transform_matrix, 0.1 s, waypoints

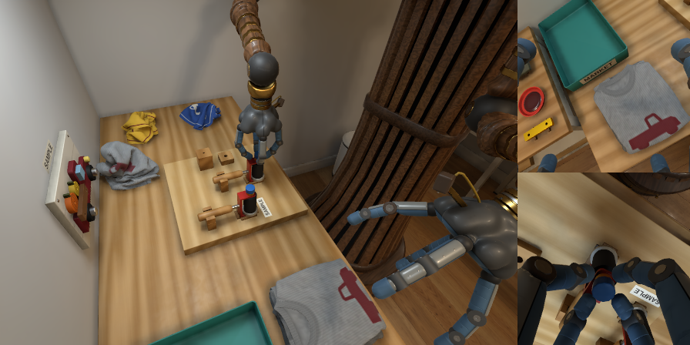R 500 -185 140, 1 0 -100, 48 88 0, 36, tips 0 -29 178, 27 0 178, 0 27 178, -28 0 179. L 603 325 276, 62 -29 -73, -16 -96 24, 195, tips 0 110 179, 110 0 179, 0 -110 179, -110 0 179. Base. Camera 923 337 699, -46 -56 -69, -79 61 3
right matrix: -0.878 0.479 0.006 0.500 0.479 0.878 -0.004 -0.185 -0.007 0.000 -1.000 0.140; gripper: 0.036; thumb: 0.000 -0.029 0.178; index: 0.027 0.000 0.178; middle: 0.000 0.027 0.178; ring: -0.028 0.000 0.179
left matrix: 0.766 -0.161 0.622 0.603 0.033 -0.957 -0.289 0.325 0.642 0.243 -0.728 0.276; gripper: 0.195; thumb: 0.000 0.110 0.179; index: 0.110 0.000 0.179; middle: 0.000 -0.110 0.179; ring: -0.110 0.000 0.179
base: 0.000 0.000 0.000

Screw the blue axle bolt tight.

right matrix: -0.991 -0.133 0.004 0.501 -0.133 0.991 0.000 -0.185 -0.004 0.000 -1.000 0.140; thumb: 0.000 -0.028 0.179; middle: 0.000 0.028 0.178; ring: -0.027 -0.001 0.179
left matrix: 0.766 -0.162 0.622 0.603 0.034 -0.956 -0.290 0.325 0.642 0.243 -0.727 0.276
base: 0.000 0.000 0.001
